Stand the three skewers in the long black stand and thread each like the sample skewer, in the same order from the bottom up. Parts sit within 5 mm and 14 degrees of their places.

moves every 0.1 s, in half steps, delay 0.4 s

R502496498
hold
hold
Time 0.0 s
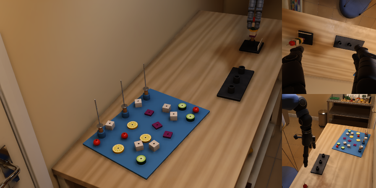C536 R610665604500600499466499406153t500408677i515590678m485590678e711536620

R501498496
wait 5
R502496498500502500500t500501500i500499500m500499500
R502494498502512502500t500509500i500491500m500491500
R501492496505522503500t500512500i500488500m500488500
R503492495507526505500t500511500i500489500m500489500
R503492495507524503500t500509499i500490499m500490499
R502494498502514502500t500507499i500489499m500489499
Rt500506500i500489500m500489500
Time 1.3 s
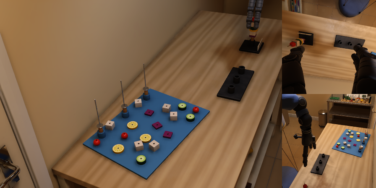C536 R610664604500600500461500408149t500414677i515584679m485584679e712536620

R502498498500502500500t500506500i500488500m500488500
R502496498t500507500i500488500m500488500
Rt500508500i500488500m500488500
Rt500508500i500488500m500488500
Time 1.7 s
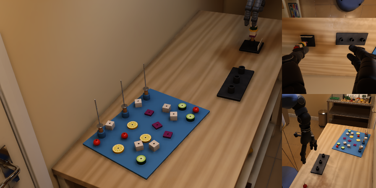C536 R610664604498600503449502414122t500426676i515570678m485570678e712536619

Rt500509500i500488499m500488499
R501496496t500509500i500488494m500488494
R503494493t500509500i500488488m500488488
Rt500509500i500487484m500487484
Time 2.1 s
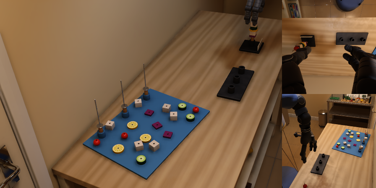C536 R610663604498600503448502415100t500434677i515556678m485556678e712536619

Rt500510499i500489488m500489488
Rt500512492i500496493m500496493
Rt500512487i500497498m500497498
Rt500512483
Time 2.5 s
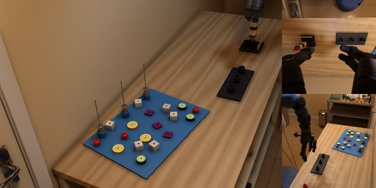C536 R610663604498600503448502415073t500444677i515540670m485540670e713536619

Rt500510491i500499500m500499500
Rt500505501i500495498m500495498
Rt500496505i500499500m500499500
Rt500500497
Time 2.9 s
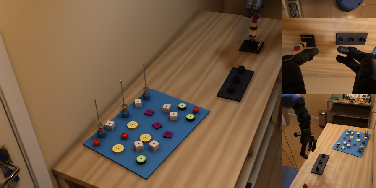C536 R610663604498600503448502415050t500460667i515532660m485532660e713536619

Rt500502495 B502504502
Rt500504495 B504510504
Rt500505497i500495498m500495498 B506517507
Rt500501499i500501500m500501500 B509524510
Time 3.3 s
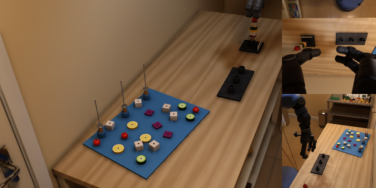C536 R610663604498600503448502415043t500464664i515529659m485529659e713536619

B512530512
Rt500499501i500503501m500503501 B514535514
B516541517
B517547520
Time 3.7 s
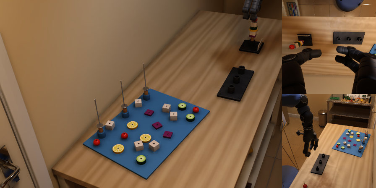C536 R604663598498600503449502414037t500469658i515528659m485528659e708535616

B519552521
B521556523
B523559525
B523563526
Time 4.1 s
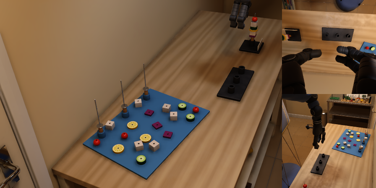C536 R586663580498600503453502412040t500468659i515530660m485530660e690535604

B524566527
B525568528
B526569529
B526570529
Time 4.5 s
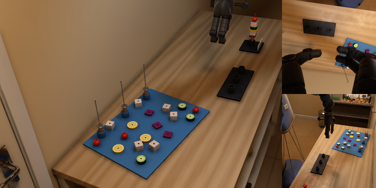C536 R561663551498600503460502409040t500468659i515530660m485530660e664535583

B526570529
B526570529
B525568528
B524566527
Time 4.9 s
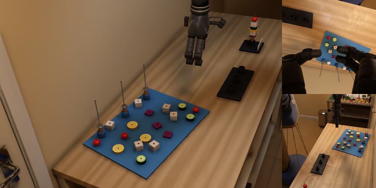C536 R534663514498600503467502406040t500468659i515530660m485530660e635535555

B524564527
B523562526
B521558524
B520553522
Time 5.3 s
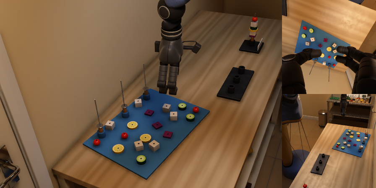C536 R509663475497600503475502403040t500468659i515530660m485530660e606536524

B518548520
B516544518
B515538516
B513532513
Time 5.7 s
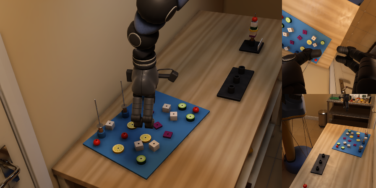C536 R491663439497600503483502402040t500468659i515530660m485530660e583536494

B510526510
B507520508
B505513506
B503506503
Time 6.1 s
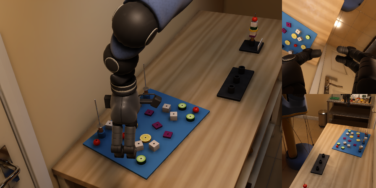C536 R479663413497600503488502401040t500468659i515530660m485530660e568536472

hold
hold
hold
hold
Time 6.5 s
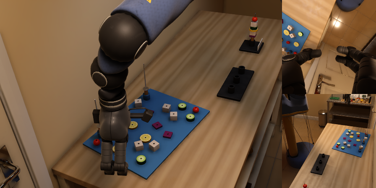C536 R475663402497600503490502401040t500468659i515530660m485530660e562536461

R505502522500508502500
R507508552503516503500
R512514583503524503500
R513518601503528505500
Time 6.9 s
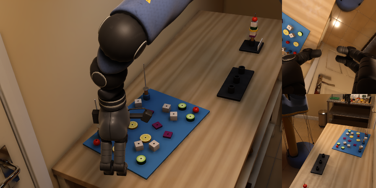C536 R475663402497600502490502401040t500468659i515530660m485530660e561536460

R515520607503530505500
R515518607503532505500
R514518605505532505500
R513518608508532507500
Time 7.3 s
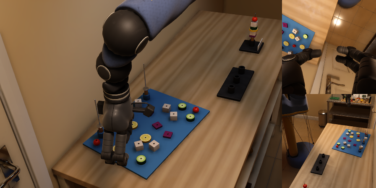C536 R476666415495600504477503403040t500468659i515530660m485530660e566540466

R513520608506532507500e544524525
R513520608505532505500e541502512
R515516607505530505500e535508513
R513516608506532507500
